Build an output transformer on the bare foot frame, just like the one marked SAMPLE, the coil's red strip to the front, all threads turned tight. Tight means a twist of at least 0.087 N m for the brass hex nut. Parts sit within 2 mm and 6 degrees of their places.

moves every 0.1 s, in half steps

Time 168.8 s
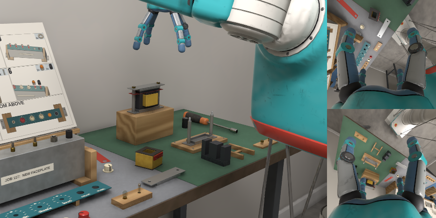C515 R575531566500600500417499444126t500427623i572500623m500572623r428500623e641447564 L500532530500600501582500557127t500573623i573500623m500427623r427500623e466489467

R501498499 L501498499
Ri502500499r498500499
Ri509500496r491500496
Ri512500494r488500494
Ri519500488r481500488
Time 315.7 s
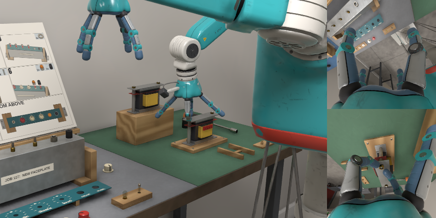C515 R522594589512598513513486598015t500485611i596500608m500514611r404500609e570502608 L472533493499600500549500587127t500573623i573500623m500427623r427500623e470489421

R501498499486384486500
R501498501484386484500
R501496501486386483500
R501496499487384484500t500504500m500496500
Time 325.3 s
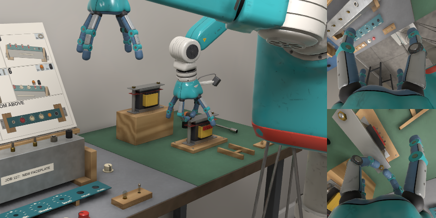C515 R522595589512598513445517418015t500485611i577500622m500514611r424500622e570501608 L472532493499600500548500587127t500573623i573500623m500427623r427500623e470489421

Ri514500491r487500492
Ri513500491r487500492
Rr491500494
R501496499499492499500i505500496m500501500
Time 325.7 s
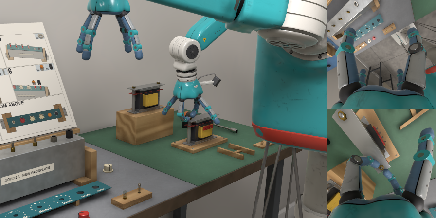C515 R522595589512598513446517418016t500485611i592500612m500514611r408500612e570501608 L472532493499600500548500587127t500573623i573500623m500427623r427500623e470489421

R501496499494452494500r498500498
R500496500489408489500t500501500i502500498r499500499
R503496500486388486500i502500498r498500498
R503496500486384486500i502500498r498500498
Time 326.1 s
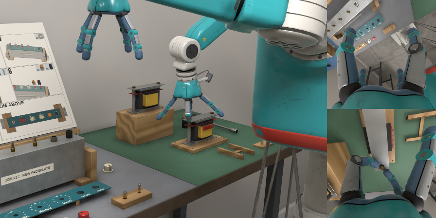C515 R522594589512599512501512401016t500485611i594500610m500515611r408500612e570502608 L472532493499600500548500587127t500573623i573500623m500427623r427500623e470489421

R501498499486384486500
R501498499486386486500i501500499e499496499
R501498499486386486500r496500496
R501496499487384484500
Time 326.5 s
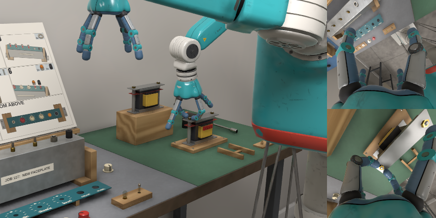C515 R522594589512599512570500428016t500486611i596500609m500515611r409500613e570502608 L472533493499600500549500587127t500573623i573500623m500427623r427500623e470489421

R501496499487384484500
R501498499486384486500
R501498499486384486500
R503496500486384486500
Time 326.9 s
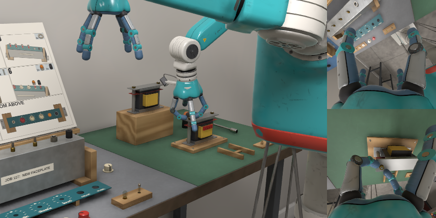C515 R522594589512598513597486520016t500486611i596500608m500515611r408500612e570502608 L472532493499600500548500587127t500573623i573500623m500427623r427500623e470489421

R503496500486386486500e500498500
R503498500486386486500
R500498500486384486500
R500498500487384484500
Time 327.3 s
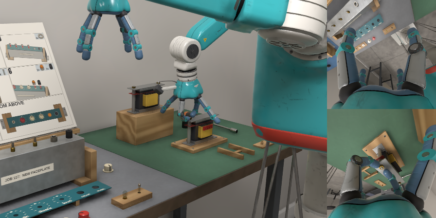C515 R522594589512599512545484588016t500486611i596500608m500515611r408500612e571502609 L472532493499600500548500587127t500573623i573500623m500427623r427500623e470489421

R501496499487384484500
R501496499484384484500
R501496499484384484500e499494499
R501498499486386486500
